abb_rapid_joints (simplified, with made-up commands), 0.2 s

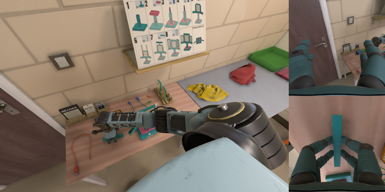R joints 34 11 -60 64 36 -77 70, 458 -75 37, 0 0 -100, 90 -44 0, 10, tips 18 -12 129, 19 14 130, -19 14 130, -19 -13 129. L joints -10 14 72 123 -73 94 -148, 336 426 477, 84 -54 -7, -54 -83 -16, 112, tips 19 66 131, 19 -66 131, -19 -66 131, -19 66 131. Torso joints 839. Base. Head -39 50. Camera 112 -47 776, 50 -41 -76, -63 -78 0
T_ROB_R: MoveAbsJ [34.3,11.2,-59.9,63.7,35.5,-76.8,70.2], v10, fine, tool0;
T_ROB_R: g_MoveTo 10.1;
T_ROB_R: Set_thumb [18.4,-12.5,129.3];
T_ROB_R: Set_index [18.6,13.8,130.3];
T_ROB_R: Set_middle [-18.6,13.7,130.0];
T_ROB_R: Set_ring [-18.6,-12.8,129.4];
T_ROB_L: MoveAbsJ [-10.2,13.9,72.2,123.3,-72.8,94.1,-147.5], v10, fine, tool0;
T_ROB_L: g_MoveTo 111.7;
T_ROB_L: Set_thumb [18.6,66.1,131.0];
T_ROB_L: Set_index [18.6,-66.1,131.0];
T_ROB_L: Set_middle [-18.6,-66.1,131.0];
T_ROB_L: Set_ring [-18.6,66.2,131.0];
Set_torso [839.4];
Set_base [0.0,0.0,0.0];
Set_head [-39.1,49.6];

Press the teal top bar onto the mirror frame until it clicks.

T_ROB_R: MoveAbsJ [34.6,12.0,-59.7,65.5,35.9,-78.6,70.0], v50, fine, tool0;
T_ROB_R: g_MoveTo 0.0;
T_ROB_R: Set_thumb [18.9,12.8,114.3];
T_ROB_R: Set_index [18.6,-25.7,101.4];
T_ROB_R: Set_middle [-18.6,-24.7,102.4];
T_ROB_R: Set_ring [-18.6,23.1,103.5];
